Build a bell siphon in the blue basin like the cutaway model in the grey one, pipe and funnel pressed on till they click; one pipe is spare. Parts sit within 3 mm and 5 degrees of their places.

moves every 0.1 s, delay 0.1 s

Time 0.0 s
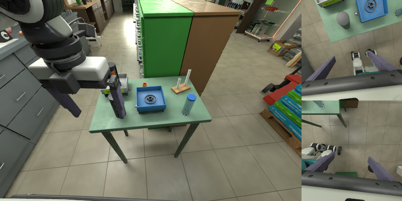C547 R609562271500600500600500495128e628509200 L460570299500600500600500495128e388517285

hold
B504500494
B514500479
B526499462
R501501502 B532499452
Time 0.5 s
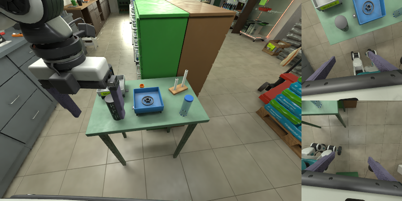C547 R610561271500600500600500495128e628510201 L460570299500600500600500495128e387517283

R501501501 B531499455
B522499468
hold
R499499499
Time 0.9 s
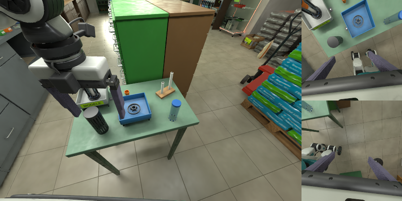C547 R610562270500600500600500495128e627509199 L460570299500600500600500495128e388517284

R499499499
R500500500
hold
hold
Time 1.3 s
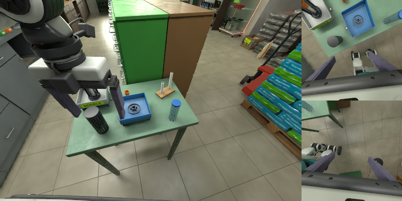C547 R609562271500600500600500495128e628509199 L460570299500600500600500495128e388517285

hold
L507502510501501500460
L515505522503503499460
L524508532505505498460
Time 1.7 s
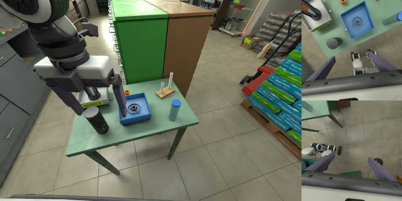C547 R610562271500600500600500495128e628510200 L463570302500600501600500494127e389517286

L529510539506507498460
L530510542508508498460
L531510543509508497465
L532510543509509496500e522504513
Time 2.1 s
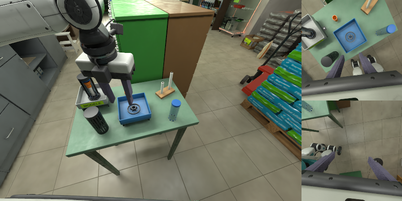C547 R609562271500600500600500495128e628509199 L475575319503599510599498483046e399519294

L531510544509509496500e522504512
L531510544510509497500e523506512
L532510544510509497500e522508511
L532510543510509496500e522509510
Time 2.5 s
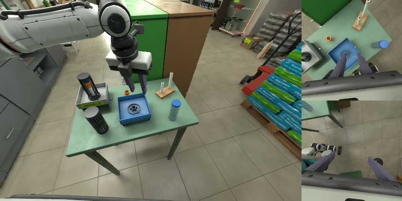C547 R610562271500600500600500495128e628509200 L489579338510597522595497470042e409521300

L532510543510509496500
L532510544510509496500
L532510543510509497500
L531510543509509497500
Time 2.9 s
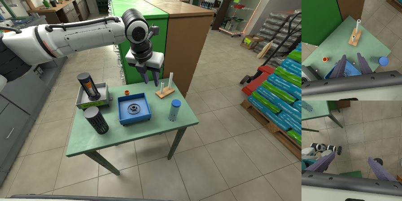C547 R610562271500600500600500495128e628509199 L503584357518593532590497457042e420526304

L531510542508508497500
L530511540508507497500
L527511535507506497500e528511502
L517510523505503498500e519508501
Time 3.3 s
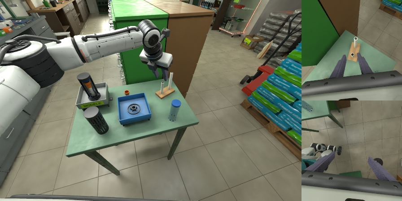C547 R609562271500600500600500495128e628509199 L516589374526588539584499446042e434532306

L508509512503501499500e509506500
L503505505502501499500e500503499
hold
hold
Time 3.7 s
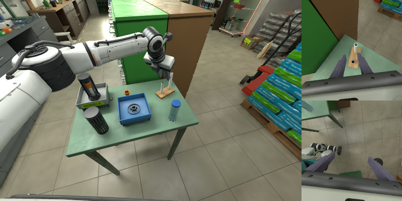C547 R610562271500600500600500495128e628509199 L520593379528587541583500444042e440534307

hold
L500510499
L500521499
L500532499
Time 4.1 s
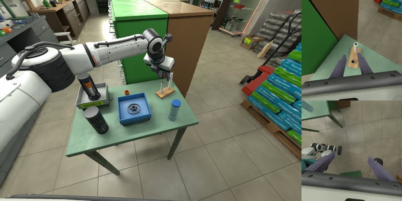C547 R610562271500600500600500495128e628509200 L520595379528587542583500444042e440535307

L500535499
L500530499
L500519500
L500509500
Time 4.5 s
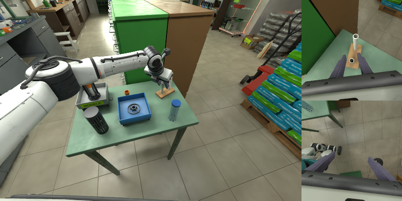C547 R609562271500600500600500495128e628509199 L520608378528587541583500444042e440542306

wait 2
L500500500500500500465
L500500500500500500460
L500501500500500500460
L500500500500500500460
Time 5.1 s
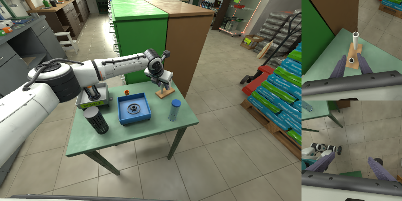C547 R609562271500600500600500495128e628509199 L520610378528587541583500444042e440544306

L500500500500500500470
hold
hold
L500498500
L500488500e499490501
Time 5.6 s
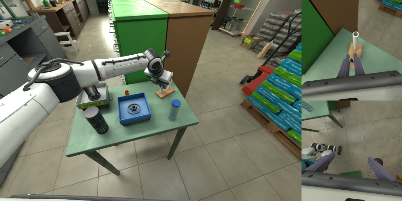C547 R610562271500600500600500495128e628509199 L520610378528587541583500444015e440544306

L499475499
L496463496
L492457492
L483461484
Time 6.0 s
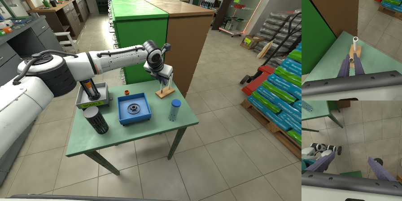C547 R609561271500600500600500495128e628509200 L519600378528586542583500444015e438538307

L474470475e463480496
L467482469
L463492465
L463499464
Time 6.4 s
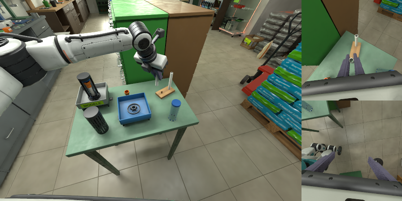C547 R610562271500600500600500495128e628509200 L508586368528586542583500444015e422530305

L463504464
L463508465
L464512466e461502479
L467515468
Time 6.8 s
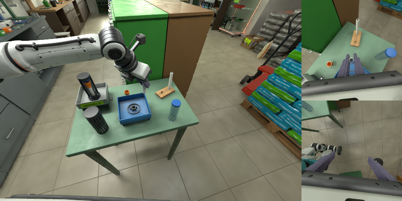C547 R609562271500600500600500495128e628510200 L492587353528586542583500444015e402531298

L472515473
L483515483
L493514493
hold
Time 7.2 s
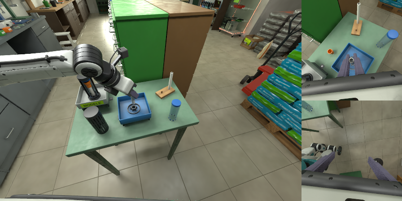C547 R610561271500600500600500495128e628509200 L480592342528586542583500444015e390533290

L500503500
hold
L500500500
L500501500
L500505501
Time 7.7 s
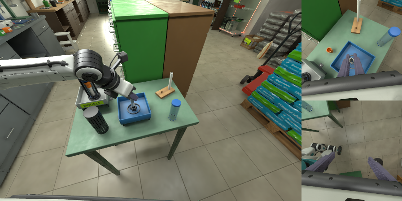C547 R609561271500600500600500495128e628509200 L480595341528587541583500444015e389534290

L500509502
L500511501
L501512500
L501512500
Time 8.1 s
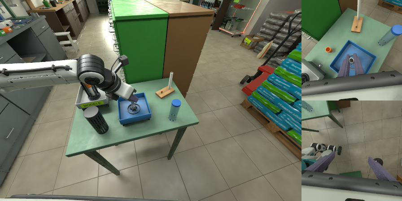C547 R609561271500600500600500495128e628509200 L480599341528587541583500444015e390535290

L500512500
L500510500
L500508500
L500511500
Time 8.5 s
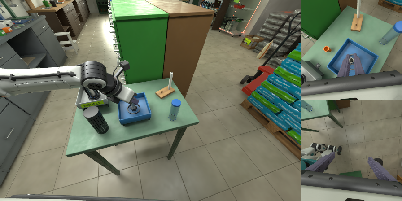C547 R610561271500600500600500495128e628510200 L480602342528586542583500444015e390538290

L500513500
L500513500
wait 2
L500509500
L500505500
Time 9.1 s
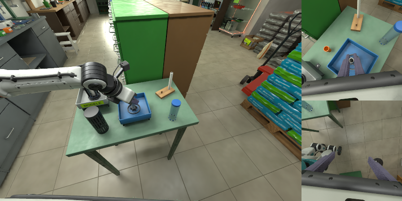C547 R609561271500600500600500495128e628510200 L480603342528586542583500444015e390538290

L500501500
L500499500
L500498500
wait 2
L500498500500500500527
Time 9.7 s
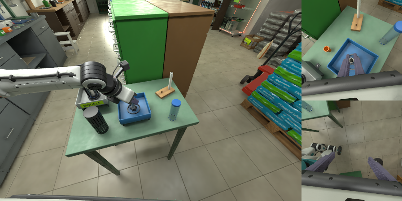C547 R610561271500600500600500495128e628509200 L480602341528586542583500444015e390538290

Le499494500
hold
hold
hold
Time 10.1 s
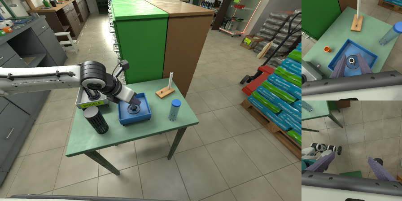C547 R610561271500600500600500495128e628509200 L480602342528586542583500444042e390536290

hold
L500493499499499500514
L500481500
L497470506499497501500
L492463515497494502500
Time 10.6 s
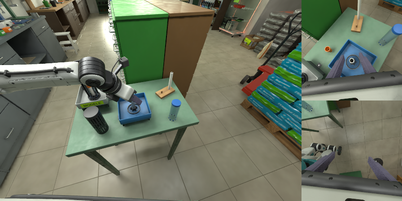C547 R610561271500600500600500495128e628509200 L480598341528587541583500445056e390535290

L486472526495491502500
L480492538495489502500
L478511544495489502500
L478523543495488502500e517505512
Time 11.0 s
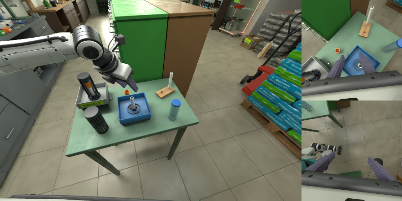C547 R609561271500600500600500495128e628509200 L474587353520590539590499456056e393530292

L480531540495488503500
L482536535496490503500
L486535526497492502500
L491528515499495501500
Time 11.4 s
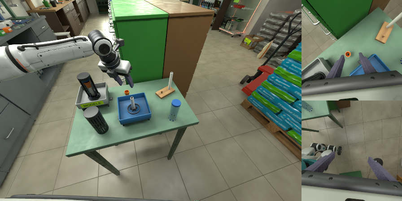C547 R609561271500600500600500495128e628509200 L466600370511594534596499471056e402534298

L497518506
L499508501
hold
hold
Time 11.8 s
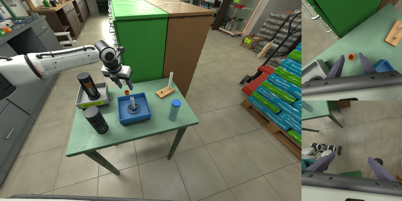C547 R610561271500600500600500495128e628509200 L463608374509594533597500475056e404538299

hold
L500508501
L500516502
L499521502
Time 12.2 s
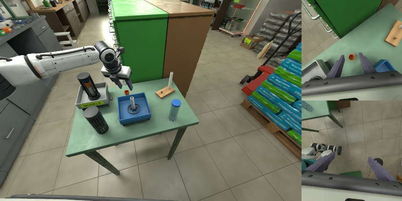C547 R610561271500600500600500495128e628509200 L463609374508594533597500475056e404538299

L499521502
L500518501e504505502
L500513500500499500500
L500507500
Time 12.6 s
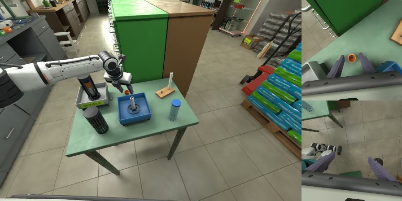C547 R610561271500600500600500495128e628509200 L463618375508594533597500475056e406542299

hold
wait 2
L500500500500500500463
hold
hold
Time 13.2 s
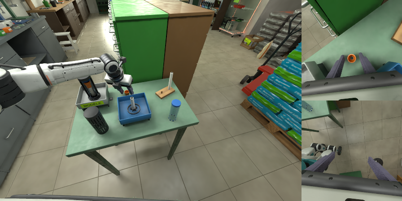C547 R609562271500600500600500495128e628510200 L463620375508594533597500476056e406543299

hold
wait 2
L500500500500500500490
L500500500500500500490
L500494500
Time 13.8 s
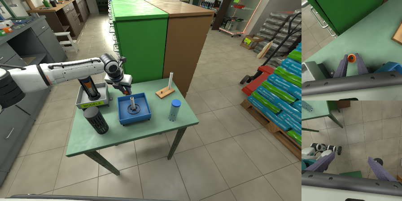C547 R610562271500600500600500495128e628509200 L463620375508594533597500476029e406543299

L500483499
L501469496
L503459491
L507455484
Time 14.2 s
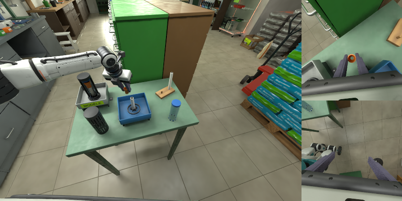C547 R610562271500600500600500495128e628509199 L463610373508594534597500476030e405540299

L510457477e493478496
L512462470e493477495
L515467465
L516472461
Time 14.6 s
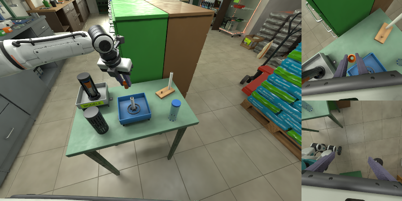C547 R610562271500600500600500495128e628509200 L468592362508594534597500476029e401530297

L517476459
L517483459
L516489462
L512497472e502493500
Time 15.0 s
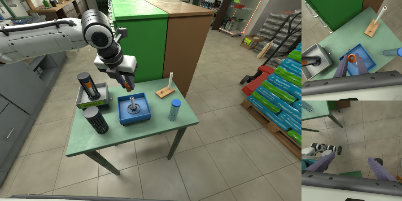C547 R610561271500600500600500495128e628509200 L475582345508594534597500476029e399525295

L507505485
L503508495
hold
hold
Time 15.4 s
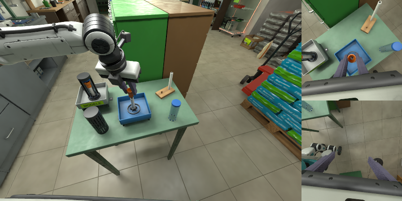C547 R609562271500600500600500495128e628509200 L478584339508594533597500476029e400524295

hold
L501504500
L501509501
L500510501
L500510500
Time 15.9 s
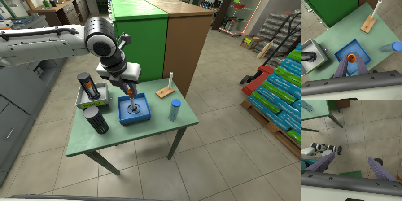C547 R609562271500600500600500495128e628509200 L478586339508594533597500476029e400525296

L500510499
L500510500
L500509500
L500509500
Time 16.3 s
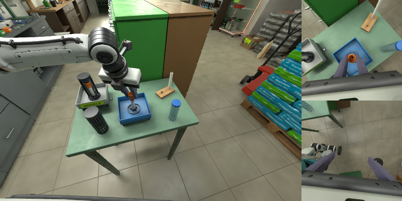C547 R610562271500600500600500495128e628510200 L478590339508594533597500476029e400527296

L500512500
L500514500
L500514500
hold
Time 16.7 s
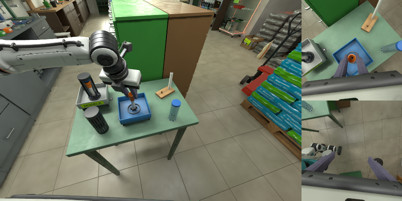C547 R610562271500600500600500495128e628510200 L478590340508593535597500476029e400527297

hold
L500510499
L500505499
L500502499
L500499500
L500498500
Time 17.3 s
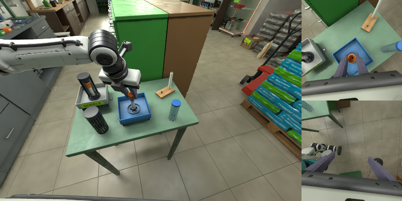C547 R610561271500600500600500495128e628509200 L478590339508594534597500476029e400527296

hold
hold
L500500500
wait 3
L500500500500500500527
hold
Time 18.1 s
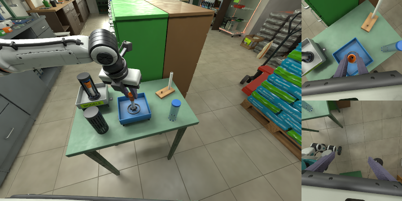C547 R610562271500600500600500495128e628509200 L478590339508594533597500476029e400527296

hold
hold
hold
hold
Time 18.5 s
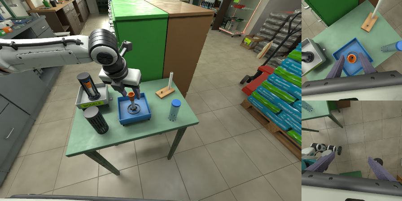C547 R609562271500600500600500495128e628510200 L478590339508594533597500476056e400527296

L500495499500500500512
L500484499500501500500
L506474499500503500500
L520471498500507500500
